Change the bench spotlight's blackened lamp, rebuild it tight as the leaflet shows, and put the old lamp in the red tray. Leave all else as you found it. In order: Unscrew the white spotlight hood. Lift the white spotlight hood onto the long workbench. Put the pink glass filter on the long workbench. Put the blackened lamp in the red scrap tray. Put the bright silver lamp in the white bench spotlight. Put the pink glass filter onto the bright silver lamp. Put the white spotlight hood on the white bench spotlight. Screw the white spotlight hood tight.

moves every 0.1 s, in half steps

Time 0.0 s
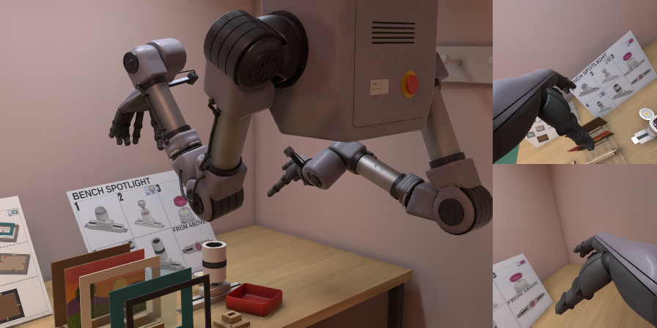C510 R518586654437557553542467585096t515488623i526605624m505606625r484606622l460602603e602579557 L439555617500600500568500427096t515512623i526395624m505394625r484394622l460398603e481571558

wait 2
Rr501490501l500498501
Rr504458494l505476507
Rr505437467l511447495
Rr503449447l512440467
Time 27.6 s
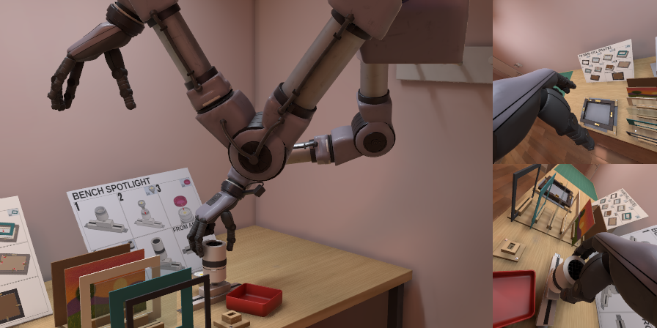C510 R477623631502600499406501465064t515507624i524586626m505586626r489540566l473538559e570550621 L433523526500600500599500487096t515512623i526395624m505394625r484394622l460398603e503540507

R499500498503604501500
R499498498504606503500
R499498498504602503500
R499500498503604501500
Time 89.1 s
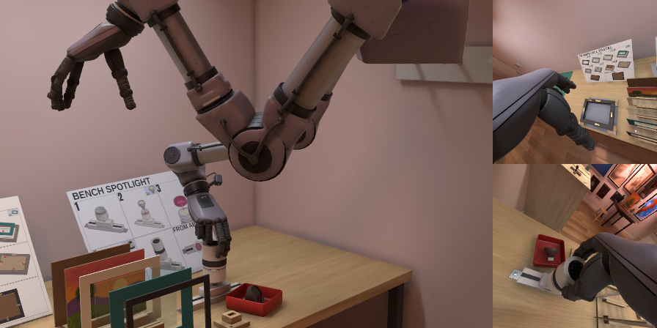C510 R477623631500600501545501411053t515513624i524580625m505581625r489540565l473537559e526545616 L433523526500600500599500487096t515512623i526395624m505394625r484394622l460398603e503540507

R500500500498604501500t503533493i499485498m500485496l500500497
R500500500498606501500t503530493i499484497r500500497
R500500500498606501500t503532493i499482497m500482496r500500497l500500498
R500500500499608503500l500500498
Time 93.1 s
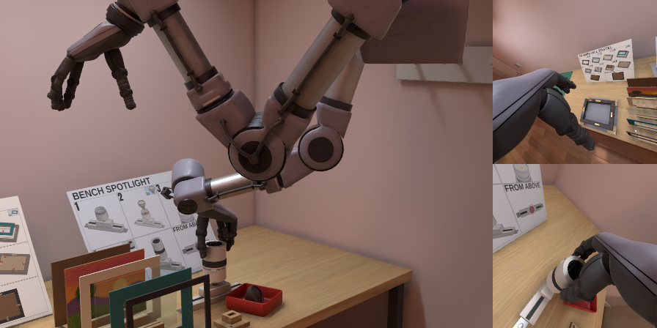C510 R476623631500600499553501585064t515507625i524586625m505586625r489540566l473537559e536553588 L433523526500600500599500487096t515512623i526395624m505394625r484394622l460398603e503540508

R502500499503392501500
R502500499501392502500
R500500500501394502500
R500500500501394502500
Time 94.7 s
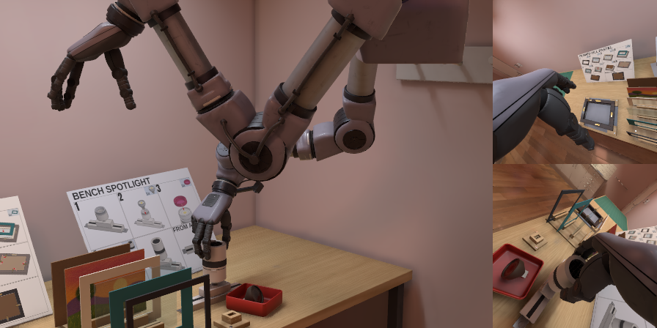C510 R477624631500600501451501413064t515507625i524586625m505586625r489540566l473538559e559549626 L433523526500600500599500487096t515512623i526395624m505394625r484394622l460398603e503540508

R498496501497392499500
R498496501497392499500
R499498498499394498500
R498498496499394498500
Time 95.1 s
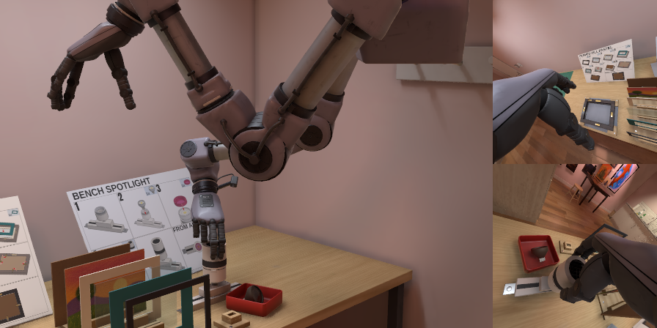C510 R477623632499600500529500404064t515507625i524586625m505586625r489540566l473538559e535547622 L433523526500600500599500487096t515512623i526395624m505394625r484394622l460398603e503540508

R498498496499398498500
R497498499501410497500m500499500
R500498500501436497500t500504500i500496500m500496500
R499498498501470497500i500495500m500495500
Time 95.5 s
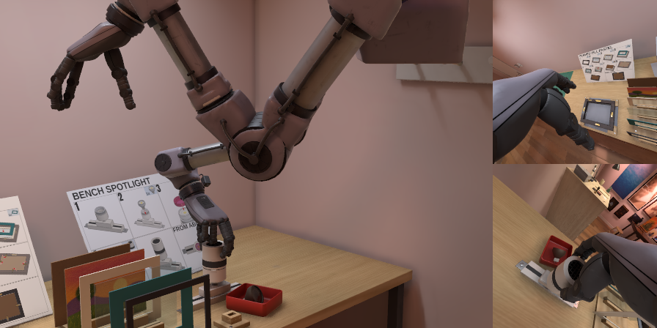C510 R477623631500600499576499435060t515509625i524584625m505584625r489540566l473538559e520543612 L433523526500600500599500487096t515512623i526395624m505394625r484394622l460398603e503540508

R500500500502504499500t500504500i500495500m500495500
R500500500502532499500t500504500i500495500m500495500
R503500501500562500500t500504500i500495500m500499500
R500500500500588500500t500502500i500499500m500499500
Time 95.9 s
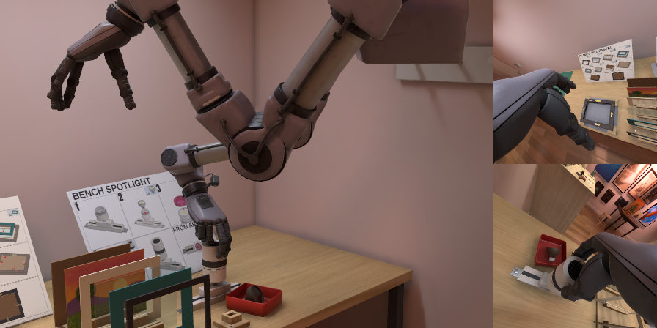C510 R477623631500600500551500414054t515511625i523580626m505581626r489540566l473538559e524544615 L433523526500600500599500487096t515512623i526395624m505394625r484394622l460398603e503540507

R501500502500600500500t501515498i500494499m500493498r500500498l500500499
R501500502498602501500t502526495i499488498m500487496r500500497l500500497
R501500502499602503500t503531493i499484497m500484495
R500498500499604503500i499484498m500484496r500500497
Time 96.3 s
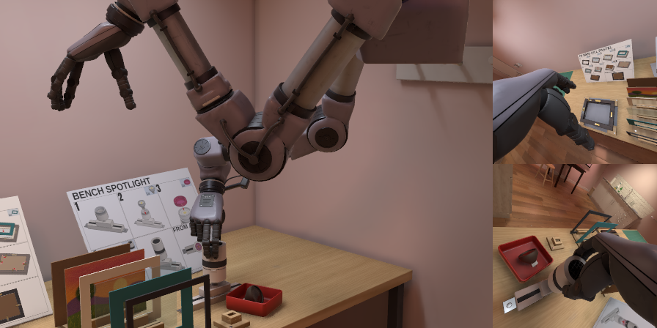C510 R477623631501600501476501403051t515514624i523580625m505580625r489540563l473538557e544548624 L433523526500600500599500487096t515512623i526395624m505394625r484394622l460398603e503540507

R500498500498604501500t503531493i499482497m500482496r500500497l500500498
R500500500498602501500l500500498
R500500500501604502500r500500497l500500498
R501500502501604502500l500501498
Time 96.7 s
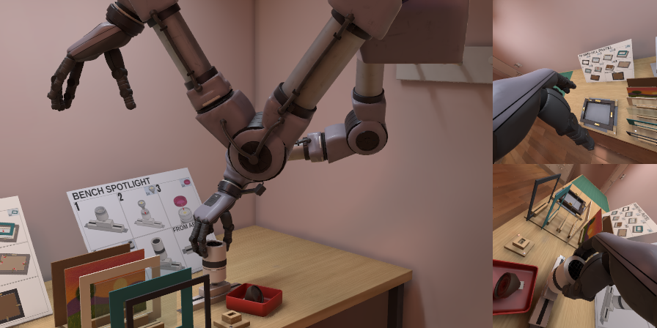C510 R477623631501600500415501448051t515514624i523580625m505580625r489540559l473538554e566549624 L433523526500600500599500487096t515512623i526395624m505394625r484394622l460398603e503540507

R501500502501602502500
R503500501503602501500r500501498l500501498
R503500501503602501500
R503500501502602499500
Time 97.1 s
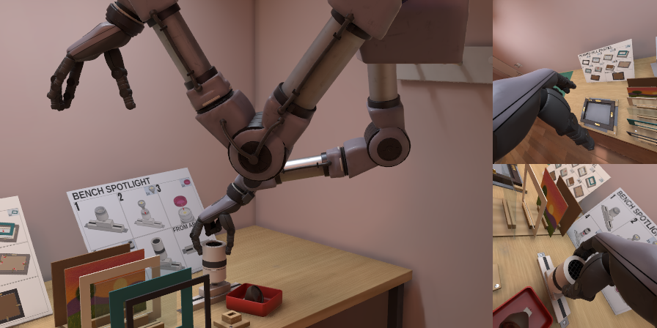C510 R477623631500600499402501522051t515514624i523580625m505580625r488541557l473539552e575553607 L433523526500600500599500487096t515512623i526395624m505394625r484394622l460398603e503540507

R503500501502602499500r500501499l500501499
R503500501502602499500
R502500499504604498500
R502500499504602498500
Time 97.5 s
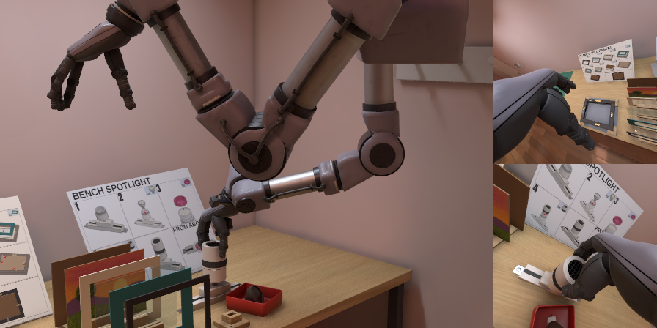C510 R476624631500600499446501584051t515514624i523580625m505580625r488542556l472540551e568556591 L433523526500600500599500487096t515512623i526395624m505394625r484394622l460398603e503540508

R502500499502602499500
R502500499501602497500
R502500499501600497500
R502500499501600497500
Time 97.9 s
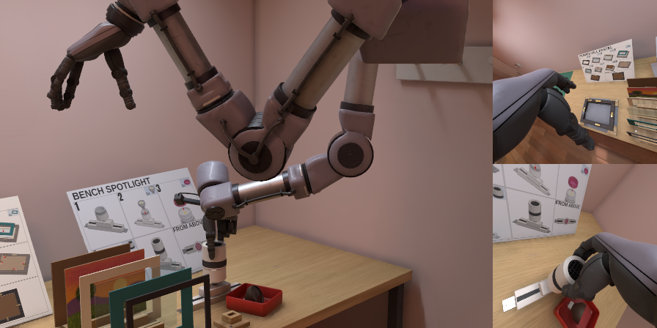C510 R476624631499600500520501598051t515514624i523580625m505579625r488542556l472540551e551556585 L433523526500600500599500487096t515512623i526395624m505394625r484394622l460398603e503540508

R502500499499602498500
R502500499499600498500
R502500499499602498500
R502500499499602498500
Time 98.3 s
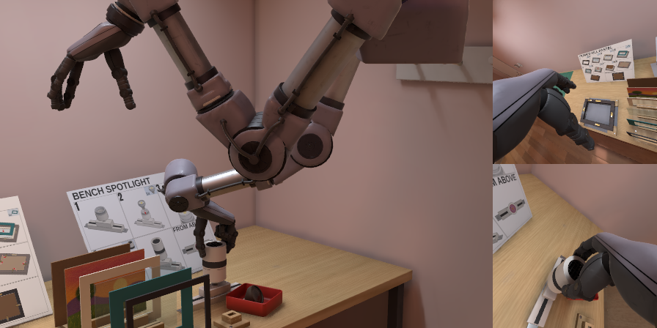C510 R476624631499600500583501556051t515514624i523579625m505579625r488542556l472540551e531552590 L433523526500600500599500487096t515512623i526395624m505394625r484394622l460398603e503540508

R502498499499590498500
R502498499499578498500t502529494i499484498m500485496r500501499l500501499
R502498499499550498500t501513498i499493499m500493498
R500498500500524500500t500501500i500501500m500501500r500499500l500499500
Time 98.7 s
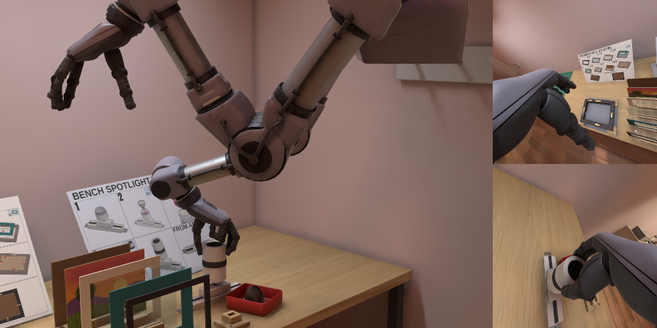C510 R477624631500600500599500511052t516512624i523579625m505579625r488543556l472540551e520546598 L433523526500600500599500487096t515512623i526395624m505394625r484394622l460398603e503540508

R500498500500508500500t499500500r500499501l500499501
Rt499500500i500501500m500501500
R500500500t500501500i500501500m500501500
Rt500499500i500502500m500502500
Rt500495500i501506500m500505500r500500501l500500501
Rt500494500m500505500r500499505l500499504
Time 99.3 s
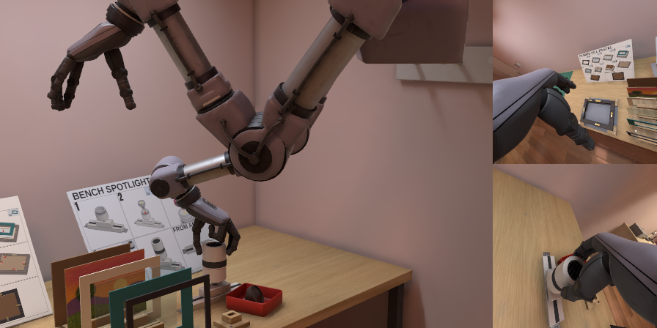C510 R477623631500600500600500509059t515509625i524583625m505583625r488542557l472539552e519546598 L433523526500600500599500487096t515512623i526395624m505394625r484394622l460398603e503540508

Rt500497500i500503500m500503500r500499505l500498505
R500500500500480500500t500501500r500499506l500499505
R500500500500446500500i500499500r500499505l500499504
R501502497500418500500
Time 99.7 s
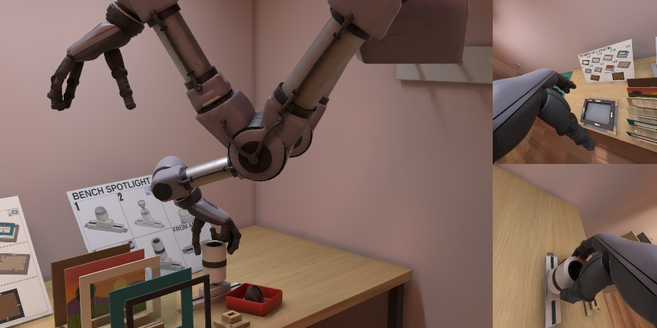C510 R477623631500600500596500527064t515507625i524586625m505586625r489540564l473538558e522548596 L433523526500600500599500487096t515512623i526395624m505394625r484394622l460398603e503540508

R501502497501404502500r500500502
R500500500501396502500l500500501
R500500500500392500500
R500500500501392502500
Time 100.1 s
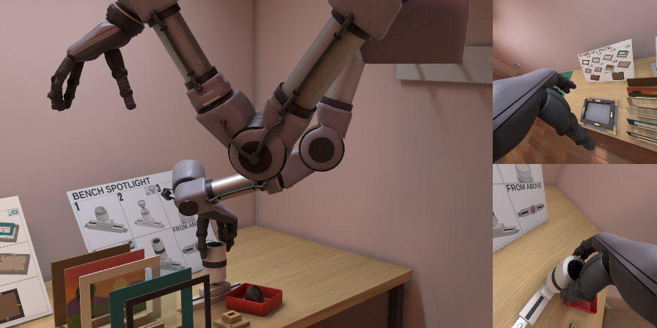C510 R477624631501600499551501586063t515508625i524586625m505586625r489540566l473537559e539554587 L433523526500600500599500487096t515512623i526395624m505394625r484394622l460398603e503540507

R502500499501392502500
R502500499501392502500
R500498500501392502500
R500498500501394502500
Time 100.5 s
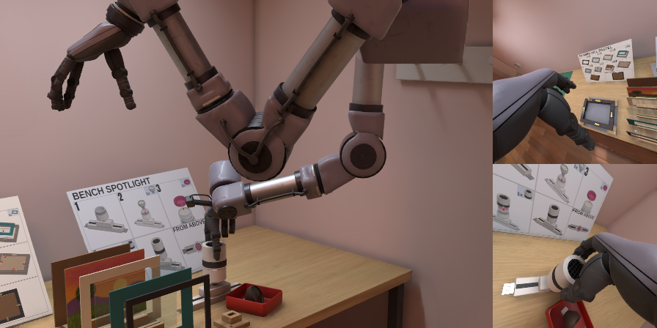C510 R477624631501600499473501596063t515508625i524586625m505586625r489540566l473537560e560556586 L433523526500600500599500487096t515512623i526395624m505394625r484394622l460398603e503540507

R500500500499392503500
R501500502499392503500
R499498503499396503500
R498498501499398503500
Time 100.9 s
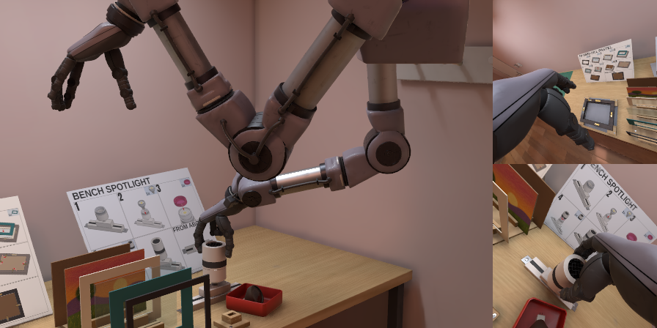C510 R477624631501600500412501548063t515508625i524586625m505586625r489540566l473537560e573555597 L433523526500600500599500487096t515512623i526395624m505394625r484394622l460398603e503540507

R498498501497398504500
R501498502496396502500
R498498501498394501500
R496496500498392501500
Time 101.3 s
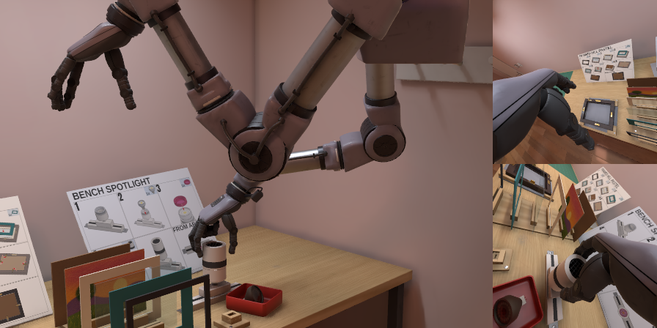C510 R477624631501600501404501473063t515508625i524586625m505586625r489540566l473537560e573551616 L433523526500600500599500487096t515512623i526395624m505394625r484394622l460398603e503540508

R498496501497392499500
R498496501496392500500
R498498501496394500500
R498498501497392499500
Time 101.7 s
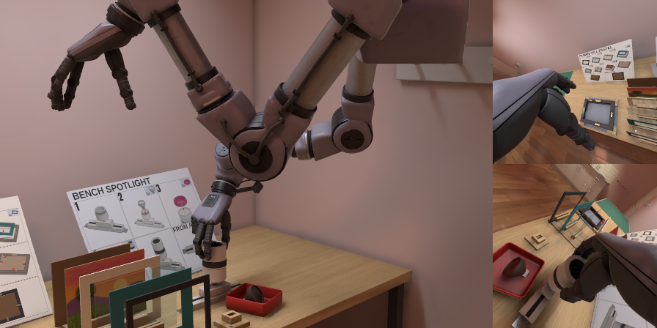C510 R477624632500600501453501412063t515508625i524586625m505586625r489540566l473537560e556548626 L433523526500600500599500487096t515512623i526395624m505394625r484394622l460398603e503540508

R497496499497392499500
R496496497497392499500
R497498499499394498500
R499498498501398497500
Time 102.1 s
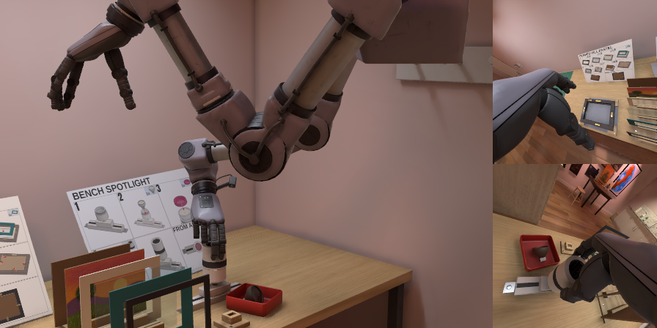C510 R477624632499600500532500405063t515508625i524586625m505586625r489540566l473537560e531546620 L433523526500600500599500487096t515512623i526395624m505394625r484394622l460398603e503540508

R499498498501404497500
R499498498501422497500t500502500i500497500m500497500
R499498498501454497500t500504500i499495500m500495500
R499498498502490499500t500505500i499495500m500495500
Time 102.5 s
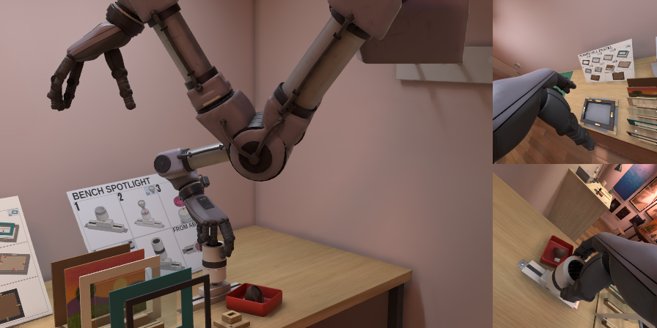C510 R477624631500600499577500436059t515509625i524583625m505583625r489540566l473537560e519543611 L433523526500600500599500487096t515512623i526395624m505394625r484394622l460398603e503540508

R500498500500522500500t500504500i500495500m500495500
R500500500500550500500t500504500i500495500m500495500
R501500502500576500500t500499500i500501500m500495500
R501500502500592500500t501509500i500496500m500495499l500500499
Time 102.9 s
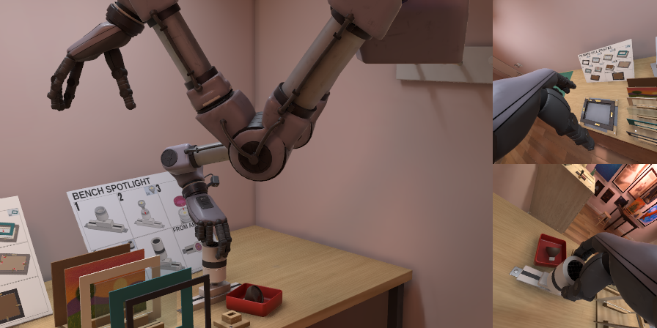C510 R477624631500600500551500414054t515511625i524581625m505579626r489540566l473537560e526545616 L433523526500600500599500487096t515512623i526395624m505394625r484394622l460398603e503540507

R501500502500596500500t502522497i499490499m500491497r500500497l500500498
R501500502498600501500t503533493i499483497m500485495l500500497
R501500502498600501500r500500497
R501500502498602501500t503532492i499482497m500482495r500500497l500500498
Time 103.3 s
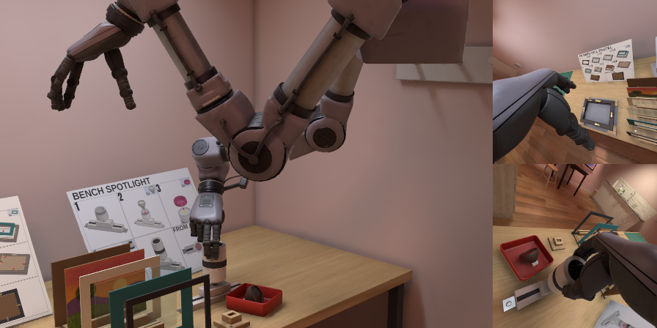C510 R477624631501600500481501402051t515514624i523580625m505579625r489540563l473537557e546548625 L433523526500600500599500487096t515512623i526395624m505394625r484394622l460398603e503540507

R501500502498600501500l500500498
R503500501501600502500r500500497l500500498
R503500501501598502500
R503500501501600502500r500501497l500501498
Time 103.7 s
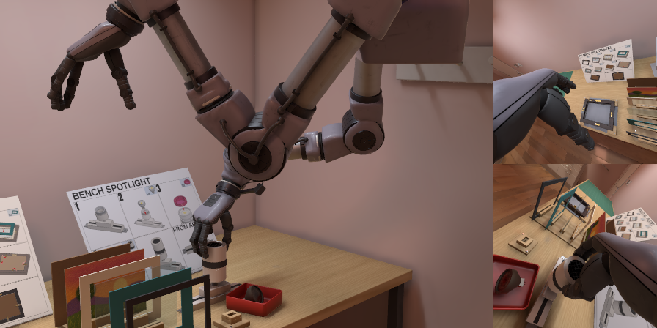C510 R477624631501600500419501441051t515514624i523580625m505579625r489540559l473537555e567549623 L433523526500600500599500487096t515512623i526395624m505394625r484394622l460398603e503540507

R503500501501600502500
R503500501501600502500
R503500501500598500500t503531493r500501498l500501498
R502500499502598499500
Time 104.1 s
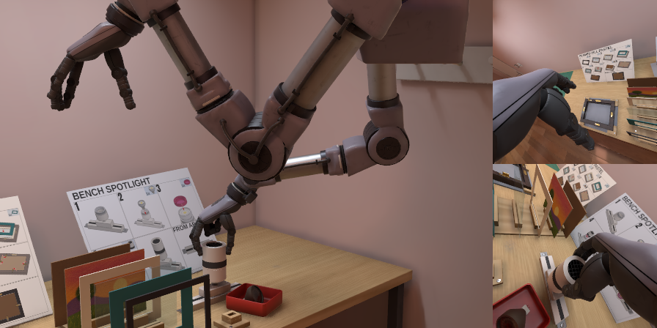C510 R476624631500600498401500513051t515514624i523580625m505579625r488541557l473539553e575553607 L433523526500600500599500487096t515512623i526395624m505394625r484394622l460398603e503540507

R502500499504598498500
R502500499502596499500
R502500499503584501500r500501500l500501499
R502500499502572499500
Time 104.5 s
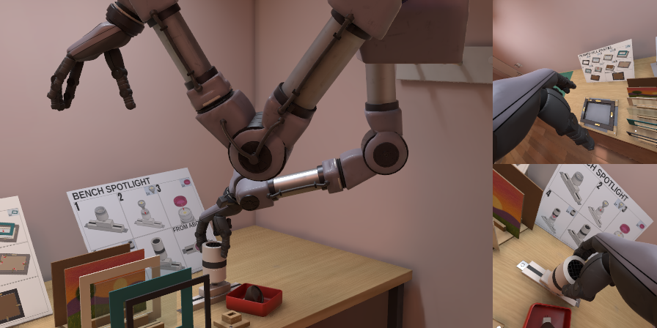C510 R476624631499600499432500573051t515514624i523580625m505579625r488542556l472539551e570556592 L433523526500600500599500487096t515512623i526395624m505394625r484394622l460398603e503540508

R502498499502554499500
R502498499502536499500
hold
hold
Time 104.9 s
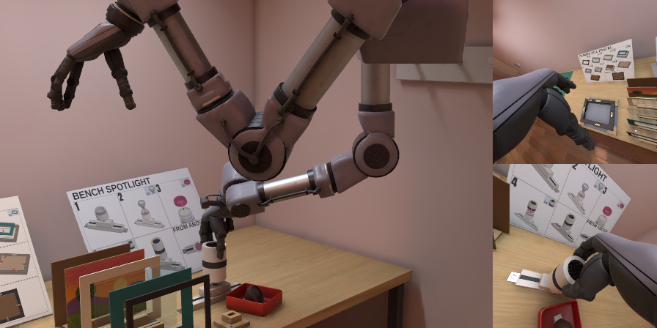C510 R476624631499600500454500589051t515514624i523580625m505579625r488543556l472540551e565556588 L433523526500600500599500487096t515512623i526395624m505394625r484394622l460398603e503540508

R503500501499512498500
R502500499499524498500
R502498499502526499500
R502498499502524499500
